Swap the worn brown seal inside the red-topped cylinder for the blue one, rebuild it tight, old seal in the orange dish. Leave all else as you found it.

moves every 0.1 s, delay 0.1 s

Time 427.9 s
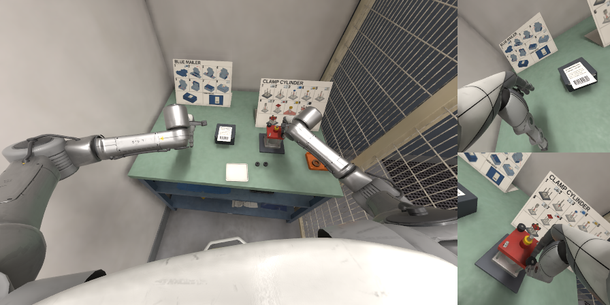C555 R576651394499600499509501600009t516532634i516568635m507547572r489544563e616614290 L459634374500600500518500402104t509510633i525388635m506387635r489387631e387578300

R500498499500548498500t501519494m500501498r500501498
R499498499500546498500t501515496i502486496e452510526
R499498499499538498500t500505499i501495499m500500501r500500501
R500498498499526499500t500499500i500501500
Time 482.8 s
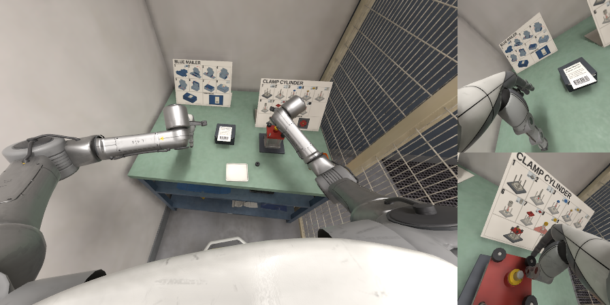C555 R578651411500600500542500591012t515531634i516571636m507547580r489543571e595618304 L459634374500600500518500402104t509510633i525388635m506387635r489387631e387578300

Rt500505499i501492498m500500499r500500499
Rt501512496i502486496m500500496r500500497
Rt501516495i503482495
Rt501515496m500500497r500500497
R499498499500504500500t501515496m500500497r500500497
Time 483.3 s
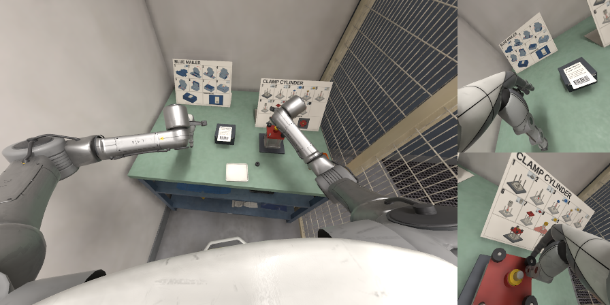C555 R578651411500600500542500591010t516532634i517569635m507547577r489543568e595618304 L459634374500600500518500402104t509510633i525388635m506387635r489387631e387578300

R499498499500512500500t501515496m500500497r500500497
R498499499500522500500t501515496m500500497r500500497e480500513
R498499499500532500500t501516495m500500497r500501497
R499498499500535500500t501509498i501491498m500500499r500500499
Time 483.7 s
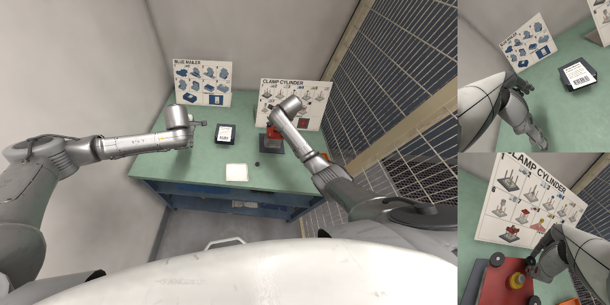C555 R578651411500600500556500583010t515532634i517568635m507547573r490543565e590618306 L459633374500600500518500402104t509510633i525388635m506387635r489387631e387578300

R499499499500530499500t500501500i500499500m500500502r500500502
R499499498500520499500t500499500i500501500m500500502
R499499498499510499500
R500499498t500499500i500500499
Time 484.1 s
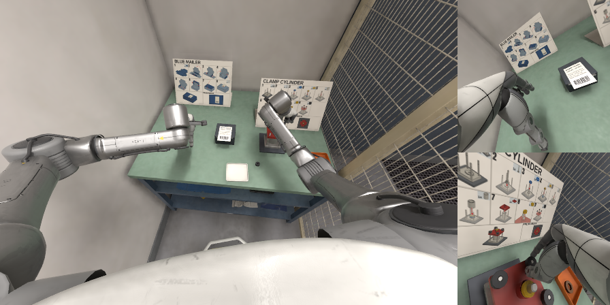C555 R578651411499600501585500553012t515531634i517569636m507547574r490544565e579616312 L459633373500600500518500402104t509510633i525388635m506387635r489387631e388577300

Rt500499500i500501500
Rt500497500i500503500
hold
R499495499m500500502r500500501
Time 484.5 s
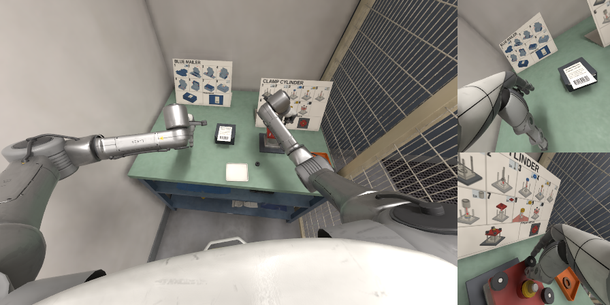C555 R578651411500600499586500550015t515528634i517572635m507548574r489544566e578616313 L459633373500600500518500402104t509510633i525388635m506387635r489387631e387578300

R500487499i499501500m500500504r500499503
R499480498501499500500t500498500i499502500m499500504r500500504
R497477494500498500500r500500504
R492477488500495500500i500502500m500500502
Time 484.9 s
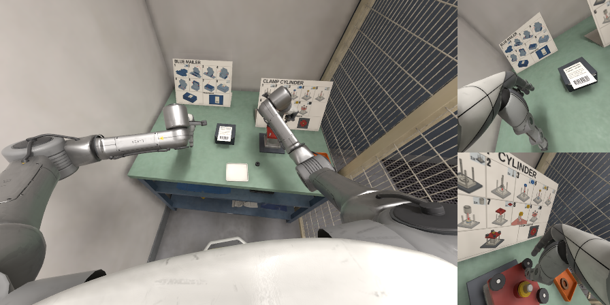C555 R577645411500600500586500551018t515526634i516574635m507547578r489543569e579615313 L459633373500600500518500402104t509510633i525388635m506387635r489387631e387578300

R485479479500492500500i500501500m500500502e506505492
R479483471500489500500
R475489465499485500500
R473496463499482500500
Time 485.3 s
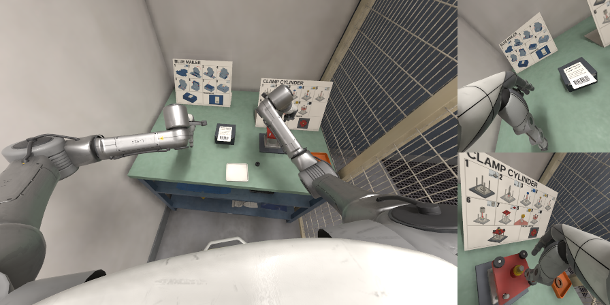C555 R569637400500600501576499565020t514526634i517576636m507547580r489543571e582620307 L459633373500600500518500402104t509510633i525388635m506387635r489387631e387578300

R473501464499481500500
R474505466499480501500
R476508468499480501500
R478511470499480500500e513509476
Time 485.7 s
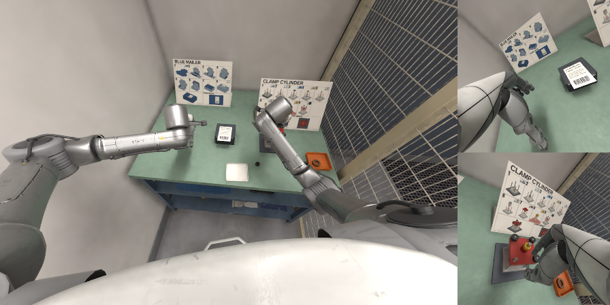C555 R560639387500600501558499582020t514526634i517576636m507547580r489543571e585626298 L459633374500600500518500402104t509510633i525388635m506387635r489387631e388578300

R479514471499481500500e514508476
R479518471499481501500e513508475
R479522472499481501500
R481527473500480501500
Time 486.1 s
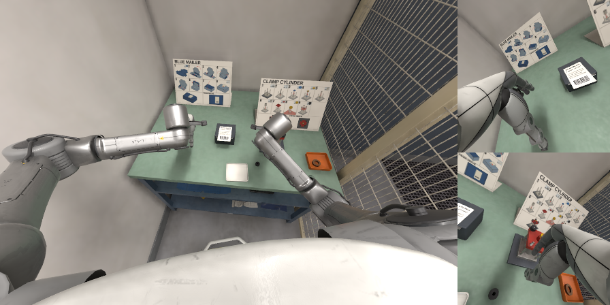C555 R551645375501600500533500594020t514526634i517576636m507547580r489543571e590630287 L459634374500600500518500402104t509510633i525388635m506387635r489387631e387578300

R482534475500480501500
R485539478500482501500
R489542484499485501500
R493539489500489501500
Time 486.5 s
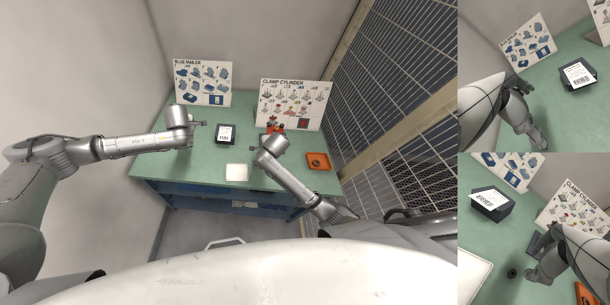C555 R544660366501600500506500600020t514526634i517576636m507547580r489543571e596632275 L459633374500600500518500402104t509510633i525388635m506387635r489387631e387578300

R497529494500494501500e506500492
R499518497500497501500
hold
hold
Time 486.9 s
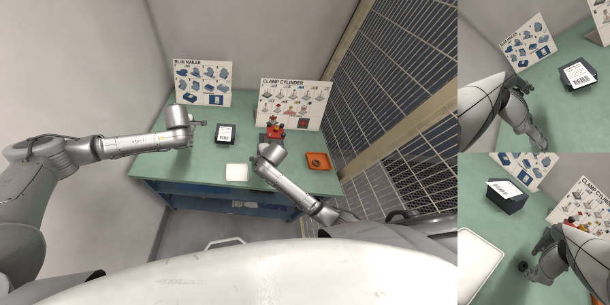C555 R543670364500600500498500600020t514526634i517576636m507547580r489543571e599633270 L459633374500600500518500402104t509510633i525388635m506387635r489387631e387578300

hold
hold
hold
R500505499
R499510499
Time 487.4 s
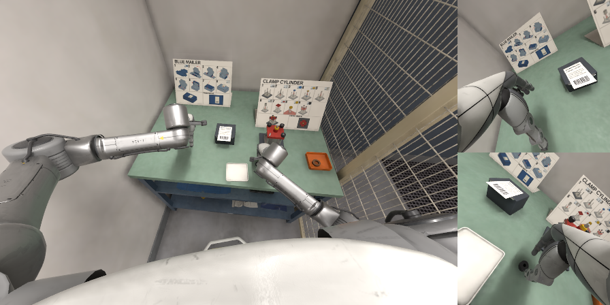C555 R543671364500600500498500600020t514526634i517576636m507547580r489543571e599633270 L459633374500600500518500402104t509510633i525388635m506387635r489387631e388578300

R499515499
R499517499
R500515499
R500511500
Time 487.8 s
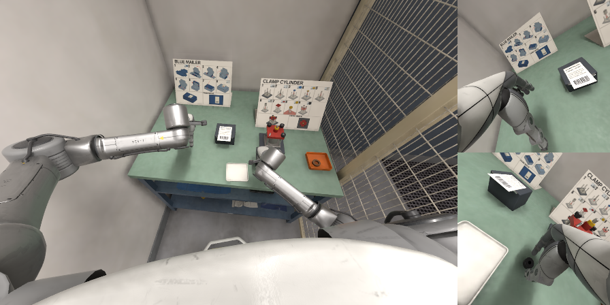C555 R543678364500600499498501600020t514526634i517576636m507547580r489543571e598634268 L459633374500600500518500402104t509510633i525388635m506387635r489387631e387578300

R500505500
hold
hold
R500499499t501503500i500496500
Rt501507500i500493500
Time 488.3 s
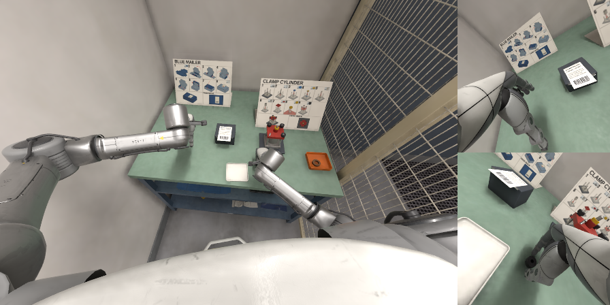C555 R543680364500600500498500600020t514526634i517576636m507547580r489543571e597634268 L459633374500600500518500402104t509510633i525388635m506387635r489387631e387578300

Rt502509500i500495500
Rt501504500i500494500
Rt500499500i500498500
Rt500503499i501493498m500500499
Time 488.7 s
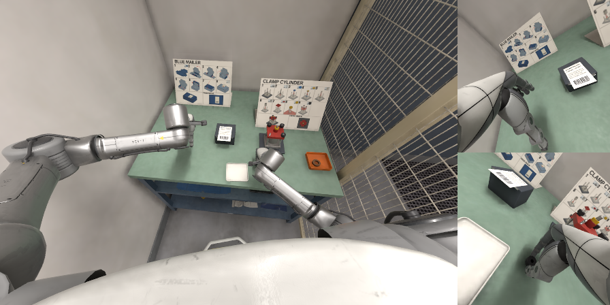C555 R543680364500600500498500600011t515532634i516570636m507547580r489543571e597634268 L459633374500600500518500402104t509510633i525388635m506387635r489387631e388578300

Rt500509498i501490497m500500496r500500497
Rt501512497i501490497
Rt501512497m500500497r500500497
Rt501512497i502489497m500500497r500500497
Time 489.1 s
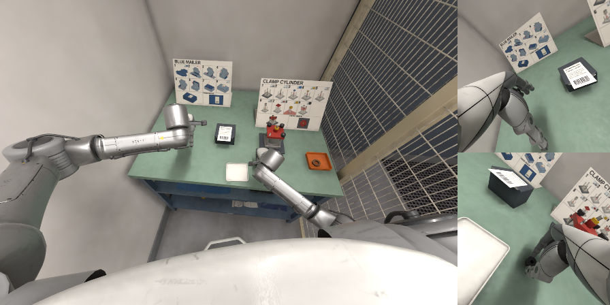C555 R543680364500600500498500600010t515532634i517568635m507547576r490543568e597634268 L459633374500600500518500402104t509510633i525388635m506387635r489387631e388578300

Rt501512497m500500497r500500497
Rt501512497m500500497r500500497
Rt501512497i501489497m500500497r500501497
R500495499t501512497m500500497r500501497
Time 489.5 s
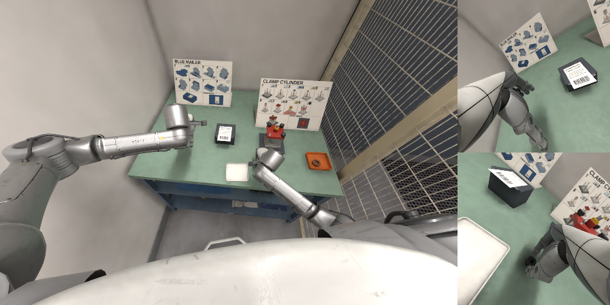C555 R543680364500600500498500600010t515532634i517568635m507548573r490544564e597634268 L459633374500600500518500402104t509510633i525388635m506387635r489387631e388578300

R500488499500499499500t501512497m500500497
R501478500500496499500t501512497m500500497r500501498
R501467500500491500500t501512497m500501498
R501462501500487500500t501511497r499501499e524484518
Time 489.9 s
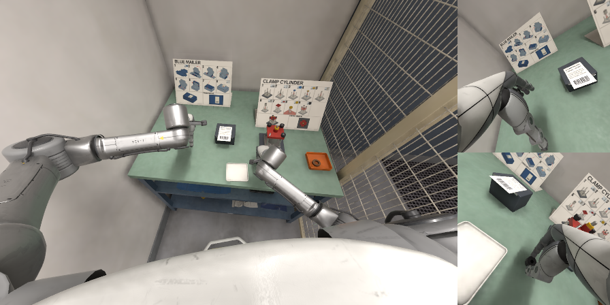C555 R543673364500600500494500600010t516532634i516568635m507548569r489545561e599633269 L459633374500600500518500402104t509510633i525388635m506387635r489387631e388578300

R502462503500484500500t501511497r499501499
R503463505500482500500t501511497
R504466506499482501500t501511497
R504470507499482501500t501511497
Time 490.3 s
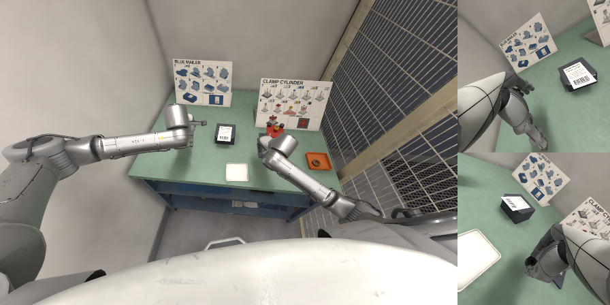C555 R544658366501600501471500596010t516532634i516568635m507549568r489546560e609625277 L459633374500600500518500402104t509510633i525388635m506387635r489387631e387578300

R505472509499482500500t501511497
R507474512500482500500t501511497
R508476515500481501500t501511497
R509479517500481501500t501511497
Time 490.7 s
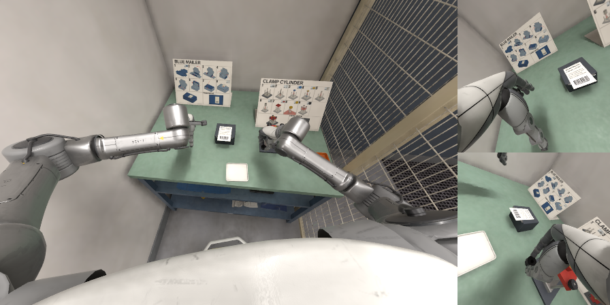C555 R546647371501600500446500584010t516532634i516568635m507549568r488546560e619614286 L459633374500600500518500402104t509510633i525388635m506387635r489387631e387578300

R512482521499482500500t501511497
R514487525499482500500t501511497
R516493529500482501500t501511497
R516499530500483501500t500511497
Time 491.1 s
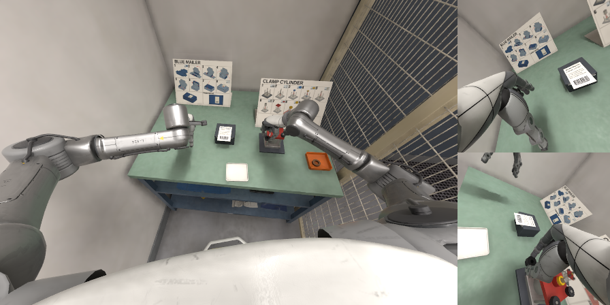C555 R551641380501600499426501567010t516532634i516568635m507549568r488546560e625601296 L459633374500600500518500402104t509510633i525388635m506387635r489387631e387578300

R517504531500486501500t500511497
R514507527501489501500t500511497
R510507518501493500500t500511497
R505504510t500511497
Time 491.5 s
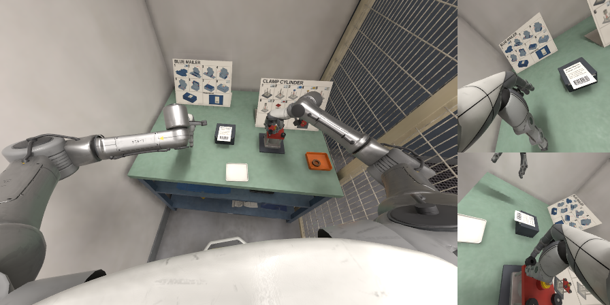C555 R557643393500600500414500551010t516532634i516568635m507549568r488546560e624593305 L459633374500600500518500402104t509510633i525388635m506387635r489387631e387578300

R502501503t500511497
Rt500511497
Rt500511497
Rt500511497
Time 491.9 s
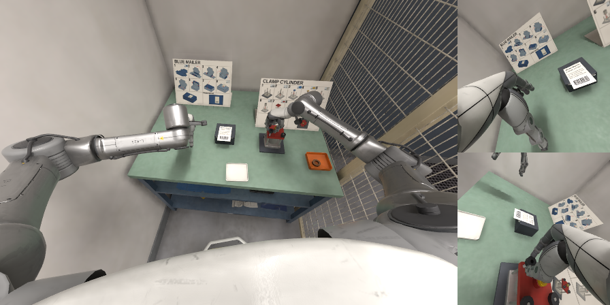C555 R558644395500600500413500550010t516532634i516568635m507549568r488546560e623593307 L459633374500600500518500402104t509510633i525388635m506387635r489387631e387578300

Rt500511497
Rt500511497
Rt500511497
Rt500511497
Rt500511497
Rt500511497
Rt500511497
Rt500511497
Rt500511497
Rt500511497
Rt500511497
R499499499t500513496i502486496
R498502499t500516495i503484495
R498505500t500517495i503483495
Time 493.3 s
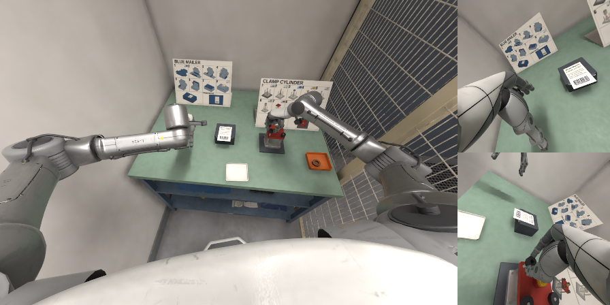C555 R558644395500600500414500550010t516532634i516568635m507549568r488546560e623593307 L459633374500600500518500402104t509510633i525388635m506387635r489387631e387578300

R499507499t500517495
R499506499t500517495
R499506498t500517495i502483494
R499506499500502500500t500517495
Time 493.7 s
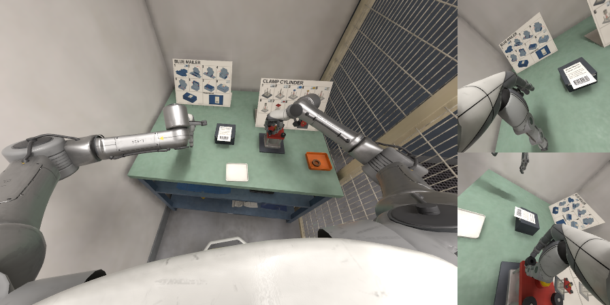C555 R558648395500600500414500550010t516532634i517568636m507549568r488546560e622594307 L459633374500600500518500402104t509510633i525388635m506387635r489387631e387578300

R499504499500511500500t500517495
R499501499500524500500t500517495
R499499498500539500500t500517495
R499499498501550499500t500517495e478539481
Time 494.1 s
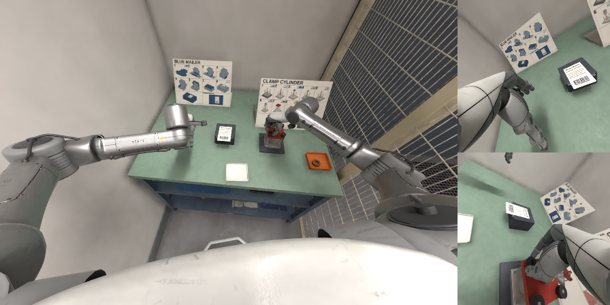C555 R558649395500600499428500569010t516532634i516568635m507549568r488546560e622598304 L459633374500600500518500402104t509510633i525388635m506387635r489387631e387578300

R498499499501556499500t500517495
R498499499501557499500t500517495i503484495
R498499499501557499500t500517495
R498499499501557499500t500517495
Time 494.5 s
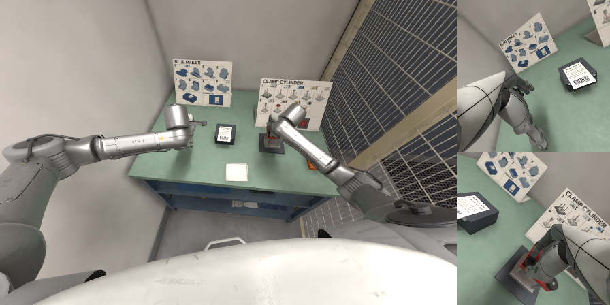C555 R558650395499600499500501600010t516532634i517568635m507549568r488546560e609614297 L459634374500600500518500402104t509510633i525388635m506387635r489387631e387578300

R498498499500558499500t500517495
R498498499500556498500t500513496i501488496e439508524
R498498499500546498500t500504499i500496499
R498498499500531498500t500499500i501500500
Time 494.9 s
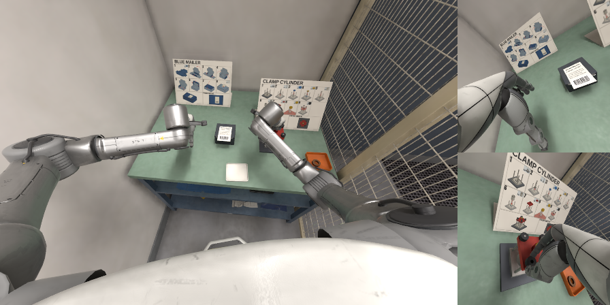C555 R558650395498600500572501569010t516532634i517568635m507549568r488546560e586623301 L459634374500600500518500402104t509510633i525388635m506387635r489387631e388578300

R499498498499507498500i501500500
R500499498499483498500t500499500i500500499
R500499499500462499500t500499500e539498487
R500499499500449500500t499497500i500501500
